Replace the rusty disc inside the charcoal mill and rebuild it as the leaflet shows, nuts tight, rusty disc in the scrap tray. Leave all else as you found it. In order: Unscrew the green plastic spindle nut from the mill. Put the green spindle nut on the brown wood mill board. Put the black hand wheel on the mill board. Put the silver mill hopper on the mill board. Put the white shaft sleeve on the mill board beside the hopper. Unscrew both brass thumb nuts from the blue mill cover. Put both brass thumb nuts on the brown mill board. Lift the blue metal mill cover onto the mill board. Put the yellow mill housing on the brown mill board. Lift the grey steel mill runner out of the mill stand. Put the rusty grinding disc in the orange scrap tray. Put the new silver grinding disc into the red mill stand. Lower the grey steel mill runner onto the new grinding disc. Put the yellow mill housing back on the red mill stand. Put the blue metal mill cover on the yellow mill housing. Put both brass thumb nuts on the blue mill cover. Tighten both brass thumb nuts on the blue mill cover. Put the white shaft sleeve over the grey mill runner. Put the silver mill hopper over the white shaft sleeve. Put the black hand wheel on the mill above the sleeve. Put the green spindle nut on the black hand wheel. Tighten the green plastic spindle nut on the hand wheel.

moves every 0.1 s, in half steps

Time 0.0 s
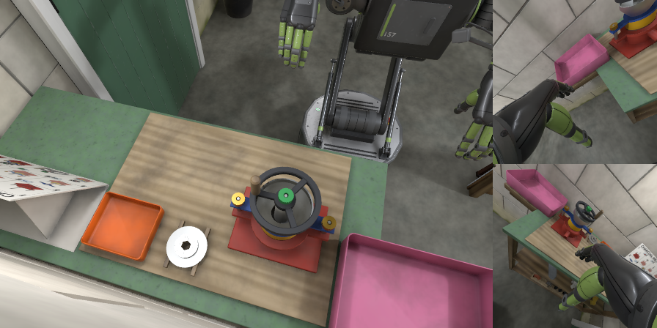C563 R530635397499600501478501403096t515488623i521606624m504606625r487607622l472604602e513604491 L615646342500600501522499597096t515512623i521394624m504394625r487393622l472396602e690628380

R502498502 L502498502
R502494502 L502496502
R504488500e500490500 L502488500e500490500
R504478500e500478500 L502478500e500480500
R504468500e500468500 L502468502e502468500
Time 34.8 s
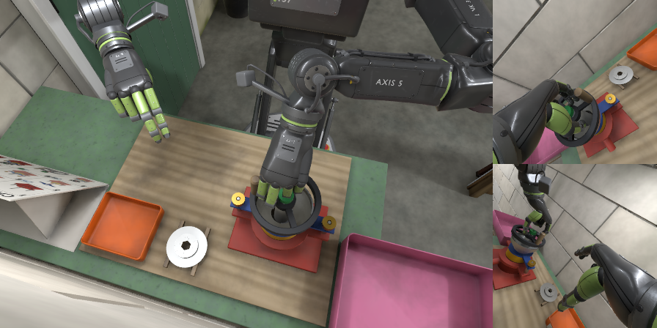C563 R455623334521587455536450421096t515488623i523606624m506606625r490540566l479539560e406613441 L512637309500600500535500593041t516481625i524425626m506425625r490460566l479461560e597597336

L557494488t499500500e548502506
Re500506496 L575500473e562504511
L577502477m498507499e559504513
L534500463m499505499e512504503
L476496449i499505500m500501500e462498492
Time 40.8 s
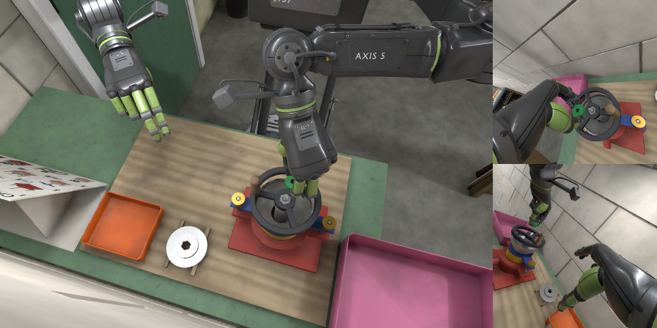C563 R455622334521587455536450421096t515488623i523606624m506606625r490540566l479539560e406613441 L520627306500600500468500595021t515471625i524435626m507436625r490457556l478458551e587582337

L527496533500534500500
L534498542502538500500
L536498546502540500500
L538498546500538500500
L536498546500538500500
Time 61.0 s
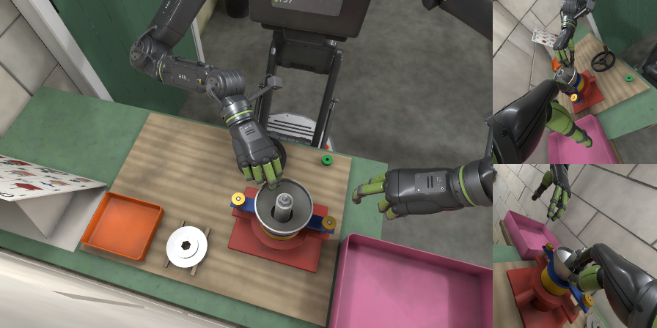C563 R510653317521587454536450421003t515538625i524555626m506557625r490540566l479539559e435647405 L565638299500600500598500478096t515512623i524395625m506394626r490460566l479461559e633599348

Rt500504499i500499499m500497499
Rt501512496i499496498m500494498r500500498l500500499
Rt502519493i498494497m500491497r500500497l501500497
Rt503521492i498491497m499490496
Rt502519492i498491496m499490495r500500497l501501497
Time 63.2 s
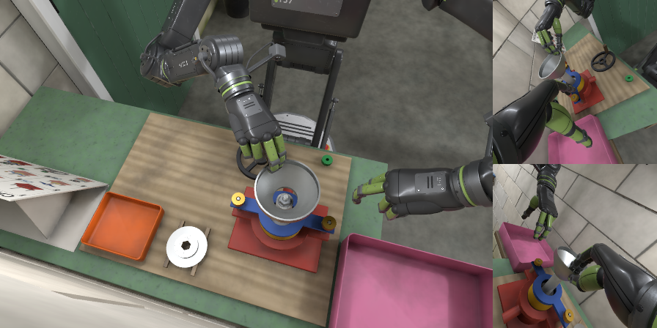C563 R510631317521587455536450421000t515541624i523554625m506555625r490542556l478542551e442647397 L565638299500600500598500478096t515512623i524395625m506394626r490460566l479461559e633599349

R494430506
R488438509
R467456519m499489494r500501499
R445474528
R422488537498502500500
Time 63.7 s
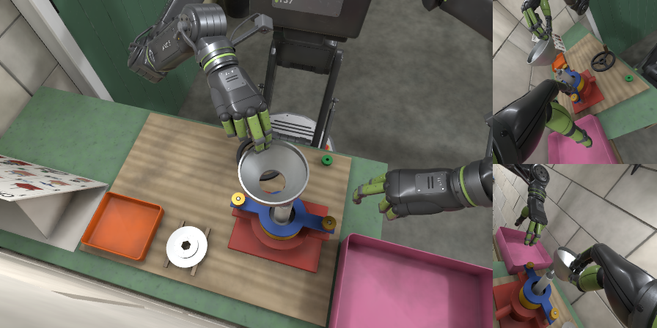C563 R502619321520587454536450421000t515541624i523554625m506555625r490543556l478542551e438639395 L565638299500600500598500478096t515512623i524395625m506394626r490460566l479461559e633599349

R408496544
R402500548500502500500
R404498548500504498500
R404496546
R404496546500502500500
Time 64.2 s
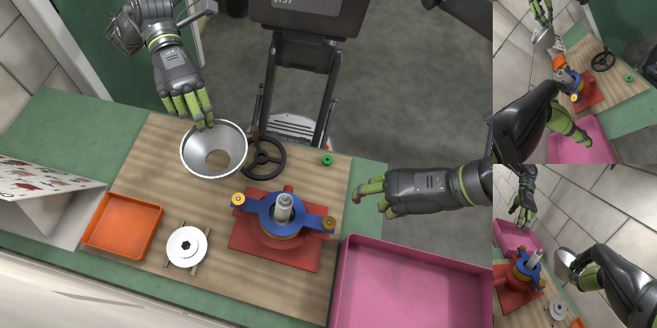C563 R475619332520586454533450420000t515541624i523554625m506555625r490543556l478542551e421638416 L565638299500600500598500478096t515512623i524395625m506394626r490460566l479461559e633599349

R404498546
R404500546500504500500
R404506544
R406516544500504500500
R410530542e498494592
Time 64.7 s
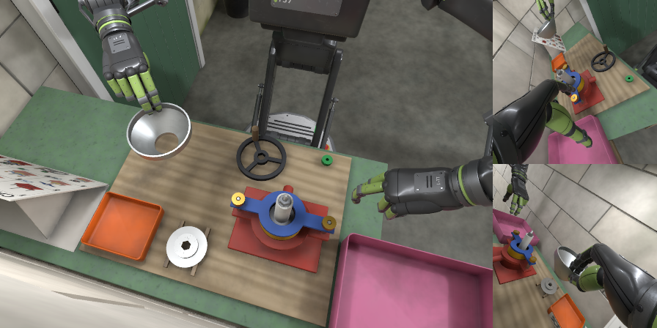C563 R449622344518587453531450419000t515541624i523554625m506555625r490543556l478542551e411631445 L565638299500600500598500478096t515512623i524395625m506394626r490460566l479461559e633599348

R416544538500504500500
R426562533
R439578527500502500500
R455590520t502517493
R469598515500502500500
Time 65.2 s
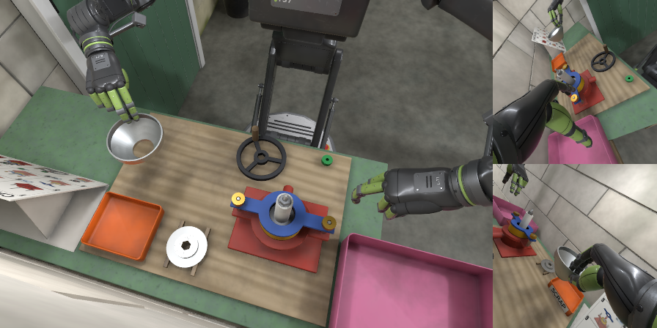C563 R433643352518586453529450419000t515541624i523554625m506555625r490543556l478542551e418640461 L565638299500600500598500479096t515512623i524395625m506394626r490460566l479461559e632599348

R482600509
R492602506500502502500
R498600504
R500596502500502500500
R500578500
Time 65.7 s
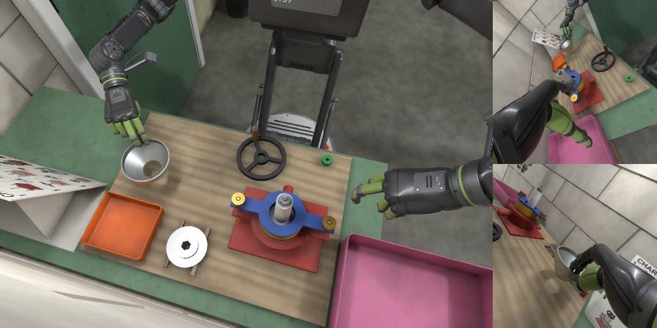C563 R431670353517587453528450418000t515541624i523554625m506555625r490543556l478542551e429652465 L565638299500600500598500478096t515512623i524395625m506394626r490460566l479461559e632599348

R502560502
R502540502
R502528502
R500520502498502500500
R500520502
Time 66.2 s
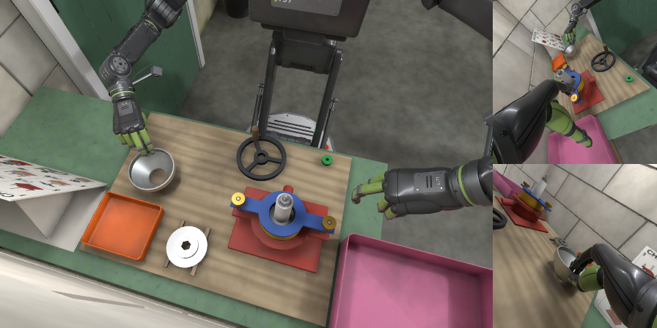C563 R431680353517587453528450418000t515540624i523554625m506555625r490543556l478542551e434656465 L565638299500600500598500478096t515512623i524395625m506394626r490460566l479461559e632599348

L502498502
R502500500
hold
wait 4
R504496502
hold
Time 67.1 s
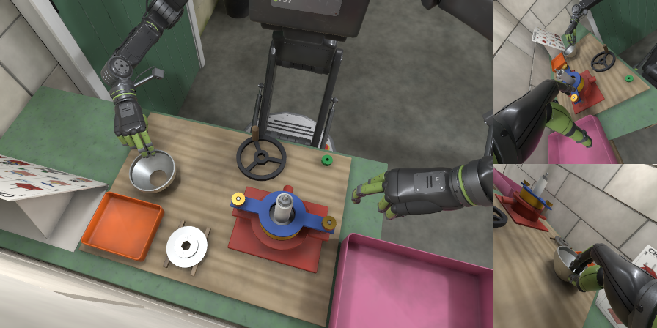C563 R431681352516587453528450418000t515540624i523554625m506555625r490543556l478542551e434657465 L565638299500600500598500478096t515512623i524395625m506394626r490460566l479461559e632599348

R502498502
Rm500488493
hold
hold
hold
R502500502
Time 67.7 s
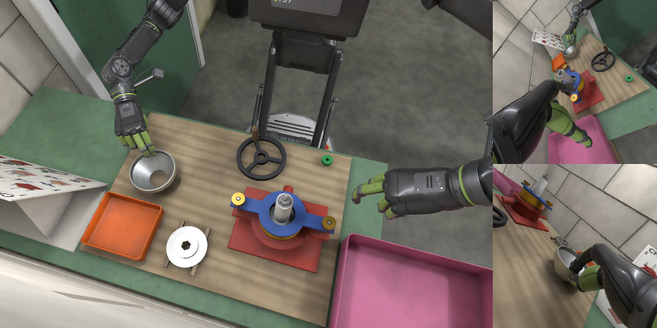C563 R431681352516587453528450418000t515540624i523554625m508554625r490543556l478542551e434657465 L565638299500600500598500478096t515512623i524395625m506394626r490460566l479461559e632599348

hold
R500502502
R500502502
R502496502
hold
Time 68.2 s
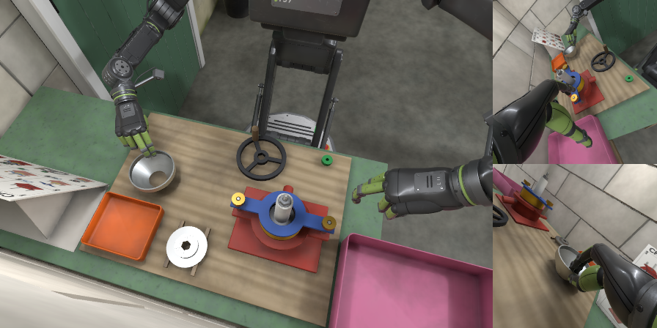C563 R431682353517586453528450418000t515540624i523554625m508554625r490543556l478542551e435658465 L565638299500600500598500478096t515512623i524395625m506394626r490460566l479461559e632599348

hold
hold
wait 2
R500496502t500514495i499493497m497490495
R500492502t500506498i499497499m499496498
R500476502t500499500i500501500m501501500
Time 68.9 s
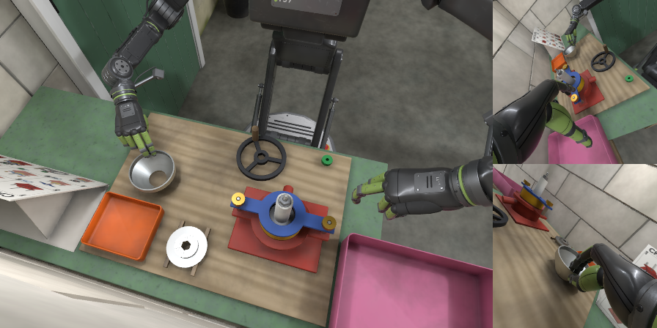C563 R431682353517587453528450418000t516540624i524554625m507555625r490543556l478542551e434657465 L565638299500600500598500478096t515512623i524395625m506394626r490460566l479461559e632599348

R502456502500500502500t500497500i500503500m501503500
R504430502504500502500t500496500i500504500m501504500
R504410500506502502500t500486500i501514500m500513499r500498504l500499503
R506398498506502500500t500478500i500520500m499520500r500499503
R514398497508502500500t500483500i500516500m498516500r500498507l501498506
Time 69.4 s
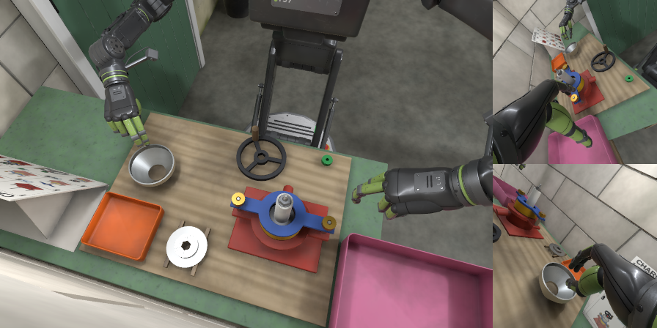C563 R431663352515588456527453416028t515526625i524568625m509568625r490541558l478541553e426649465 L565638299500600500598500478096t515512623i524395625m506394626r490460566l479461559e632599348

R523398489510502502500r500500504l500499504
R535402482510502502500r500500503l500500503
R549410474510504502500r500500502l500500502e459454438
R561422469510504502500r500500502e469464421
R568440463512504503500r500500502e486486399
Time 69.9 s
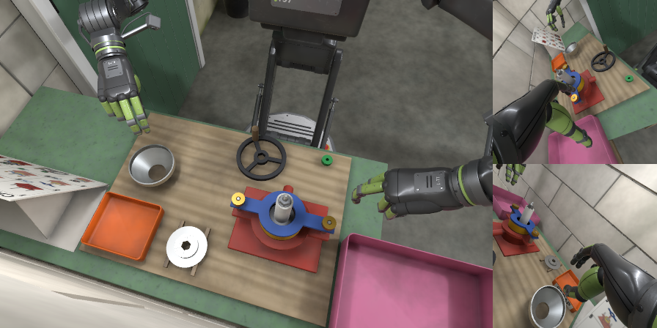C563 R442638346511593464526462411045t515517624i524577625m507577625r490541564l478540558e414636450 L565638299500600500598500478096t515512623i524395625m506394626r490460566l479461559e632599348

R572456459516506503500r500500502l501500501e501500382
R580466456516506503500e516502371
R586474452514506505500r500499501e530500367
R590484448512504503500r500499501l500499501
R592490448512504503500
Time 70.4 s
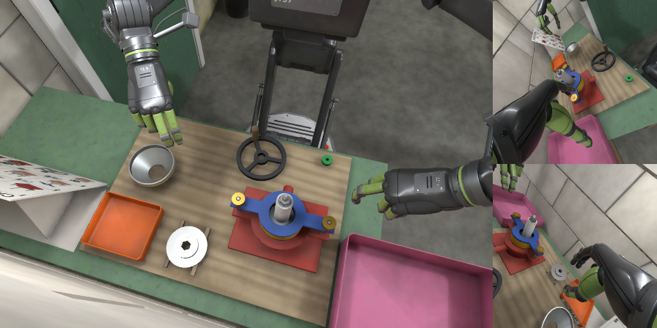C563 R463631333507597477522476406045t515517624i524577625m507577625r490540566l479539559e419636417 L565638299500600500598500478096t515512623i524395625m506394626r490460566l479461559e633599348

R592494448512504503500
R592496448510504502500
R590498448510504502500
R590496448510504502500
R590496448510502502500
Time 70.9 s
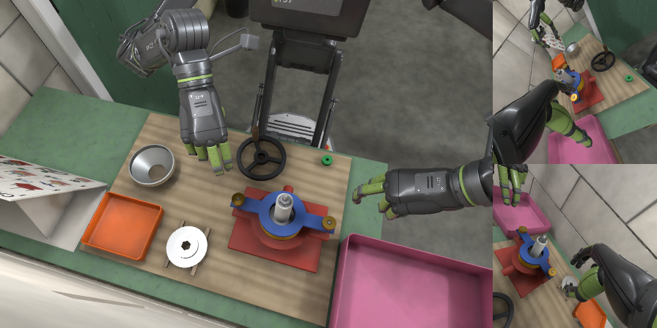C563 R488631319504599488519487403045t515517624i524577625m507577625r490540566l478539560e437631390 L565638299500600500598500478096t515512623i524395625m506394626r490460566l479461559e633599349

R588498450510502502500
R588498450510504502500e575464437
R586498452510504502500e565444443
R574498457508504502500e552444456
R558500467506504502500
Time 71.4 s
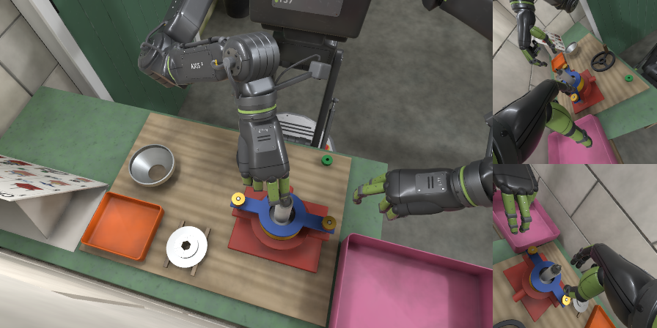C563 R511631306500600498516498401045t515517624i524577625m507577625r490540566l478539560e455620374 L566638299500600500598500478096t515512623i524395625m506394626r490460566l479461559e633599349

R537510480504502500500
R518520491
R504518498
hold
R498498502
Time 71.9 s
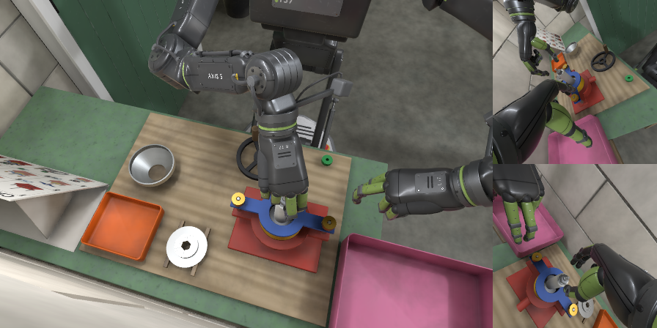C563 R517634302500600500515500401045t515517624i524577625m507577625r490540566l478539560e460619372 L565638299500600500598500478096t515512623i524395625m506394626r490460566l479461559e633599349

hold
hold
hold
hold
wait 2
R498498504
